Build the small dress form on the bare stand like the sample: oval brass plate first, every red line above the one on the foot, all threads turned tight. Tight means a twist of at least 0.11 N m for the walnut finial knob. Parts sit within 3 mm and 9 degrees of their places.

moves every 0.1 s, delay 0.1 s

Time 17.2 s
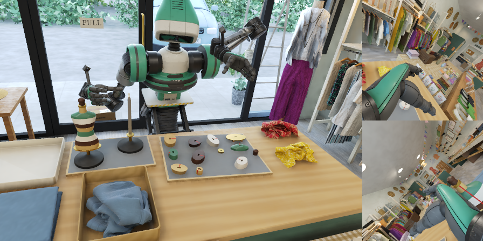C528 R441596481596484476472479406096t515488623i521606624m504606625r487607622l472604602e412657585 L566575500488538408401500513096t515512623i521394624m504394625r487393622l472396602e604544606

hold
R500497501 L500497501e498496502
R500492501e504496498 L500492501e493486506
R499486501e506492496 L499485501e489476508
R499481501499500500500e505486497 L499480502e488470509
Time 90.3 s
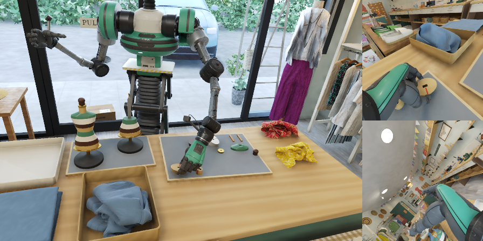C528 R370554520580484442440479423096t515488623i521606624m504606625r487607622l472604602e385618623 L512666455456590508517500599025t515482624i515428625m507457570r490460562l479461556e545589550

L500498500m500500497r500499497l500500498
L500491500
L500482501m500500497r500499497l500499498
L499473504500499500500
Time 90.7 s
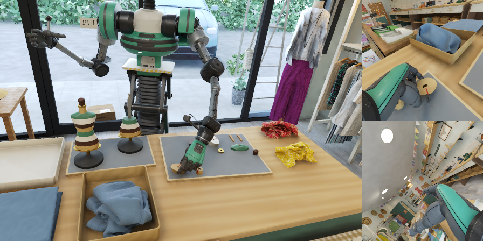C528 R370554520580484442440479423096t515488623i521606624m504606625r487607622l472604602e385618623 L512664455456590508517500599025t515482624i516428626m507457566r490459559l479460553e546589551

L495467510500497501500e535482511
L489461520500495501500m500499498r500499499l500499499
L483458530500494500500
L477453536500493501500
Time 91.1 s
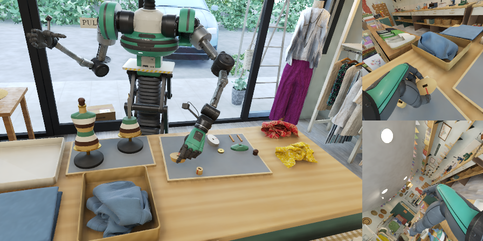C528 R370554520580484442440479423096t515488623i521606624m504606625r487607622l472604602e385618623 L510651459456590506513500599025t515482624i516428626m507456564r490458557l478459552e561581556

L474452539501492501500
L472451539501492500500
L470451538500491500500
L468451536501490501500
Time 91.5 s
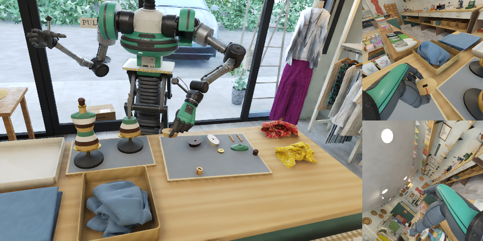C528 R370554520580484442440479423096t515488623i521606624m504606625r487607622l472604602e385618623 L499631475456590500501500600025t515482624i516428626m507456563r490458556l478459551e574571564

L466452534501490501500
L463452531501489500500
L461454527501489500500
L463461522500490500500
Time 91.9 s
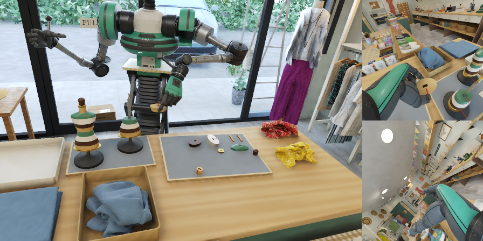C528 R370554520580484442440479423096t515488623i521606624m504606625r487607622l472604602e385618623 L485610489456589493485500599025t515482624i516428626m507456563r490458556l478459551e574569564

L466470519500491500500
L474481515501494500500e478501478
L483490511
L492495506
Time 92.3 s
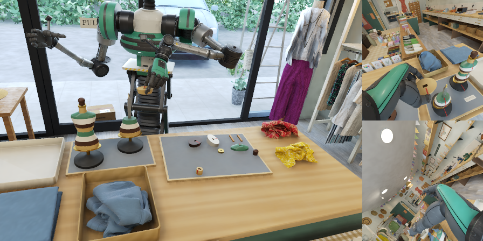C528 R370554520580484442440479423096t515488623i521606624m504606625r487607622l472604602e385618623 L471597497457589487472500596025t515482624i516428626m507456563r490458556l478459551e565571554

L497498503
hold
hold
L491501497
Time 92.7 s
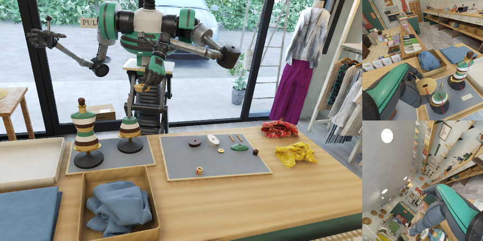C528 R370554520580484442440479423096t515488623i521606624m504606625r487607622l472604602e385618623 L469596499457589488472500596025t515482624i516428626m507456563r490458556l478459551e563571552

L481502494500499500500t502482497m500499500r500499499
L473502492
L470502492500499500500
L477503494
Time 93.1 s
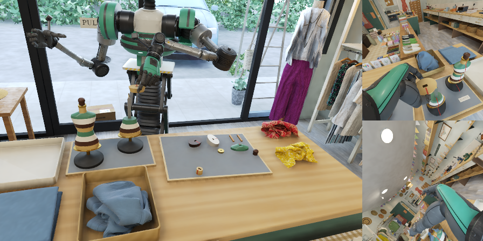C528 R370554520580484442440479423096t515488623i521606624m504606625r487607622l472604602e385618623 L462597497457589487471500596026t515482624i516428626m507455563r490457556l478459551e556573548

L488506497
L496507499
L500507500
L501504500
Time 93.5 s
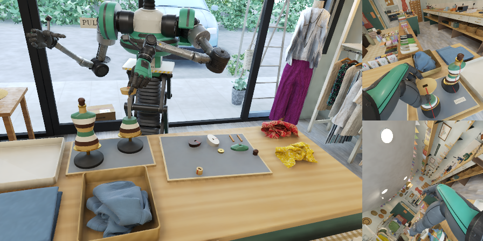C528 R370554520580484442440479423096t515488623i521606624m504606625r487607622l472604602e385618623 L455599495457589487471500596026t515482624i516428626m507455563r490457556l478459551e550575544

hold
hold
L500506500e501499501
L500513500e502502502
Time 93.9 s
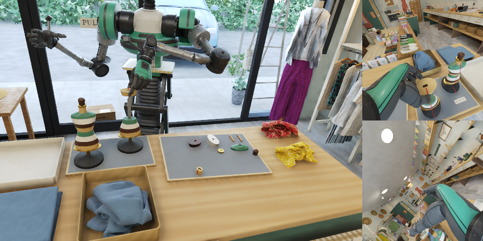C528 R370554520580484442440479423096t515488623i521606624m504606625r487607622l472604602e385618623 L455600495457589487471500596026t515482624i516428626m507455563r490457556l478459551e550575545

L500516500e501505503
L501518500500499500500e501506503
L500524500
L500531500
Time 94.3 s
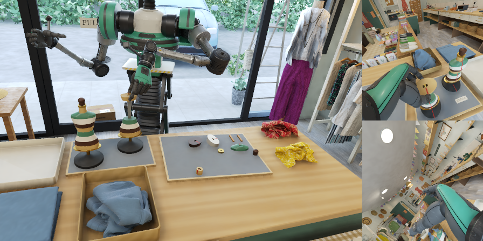C528 R370554520580484442440479423096t515488623i521606624m504606625r487607622l472604602e385618623 L455607495457589487470500596026t515482624i516428625m507455563r490457556l478459551e551577546

L500536500
L500536500
L500530500
L500521500
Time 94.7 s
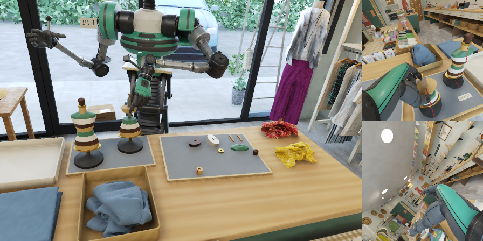C528 R370554520580484442440479423096t515488623i521606624m504606625r487607622l472604602e385618623 L455622495457589487470500595026t515482625i516428625m507455563r490457556l478459551e550583549

L500514500e500503502
L500509500
L500504500
hold
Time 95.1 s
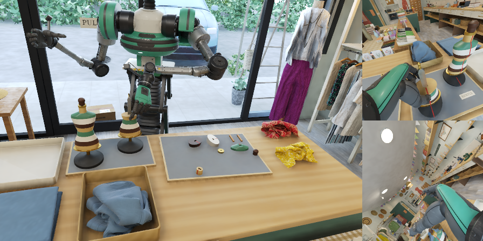C528 R370554520580484442440479423096t515488623i521606624m504606625r487607622l472604602e385618623 L455629495457589487470500595026t515482625i516428625m507455563r490457556l478459551e550585550

hold
L500501500500500501500t501491499i500508499
L502501500500500502500t499500500i500500501
L508496502t500501500i500499500
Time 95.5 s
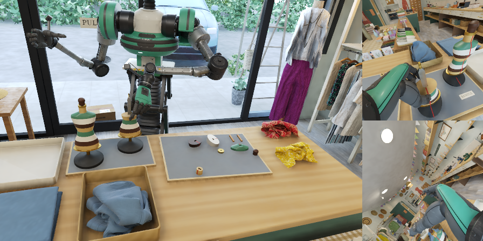C528 R370554520580484442440479423096t515488623i521606624m504606625r487607622l472604602e385618623 L455629495456589486470500596027t515483625i515427626m507455563r490457556l478459551e550585550

L515491504t500502500i501499500
L521486506t500502500i500498499
L525485507500502500500t500503500i500497500
L525487504500509500500t500507500i500491500m500501505r500501502l501502502e530480513
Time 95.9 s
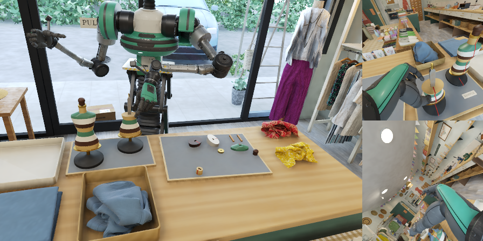C528 R370554520580484442440479423096t515488623i521606624m504606625r487607622l472604602e385618623 L462625497455588487471500596030t515485625i516425625m507455563r490457556l478459551e556583553

L524491499500518499500t500511500i500486500m500501506r500502506l501502505
L527497493500526499500t500515500i500483500m500500506r500501504l501502505
L531502489500530499500t500515500i500484500m500500506r500501503
L530503487500530499500t500509500m500501505r500502504l500500502e521473512
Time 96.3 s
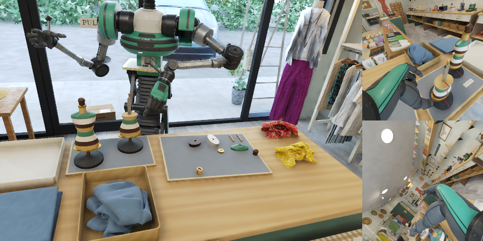C528 R370554520580484442440479423096t515488623i521606624m504606625r487607622l472604602e385618623 L473622497455589500500500600052t515498625i515408626m507455569r490459561l479461556e569574560

L527505488500528500500m500501504l500500502e511477504
L525506489500526500500
L524507490499525499500r500500502l500500502
L523508492499525499500
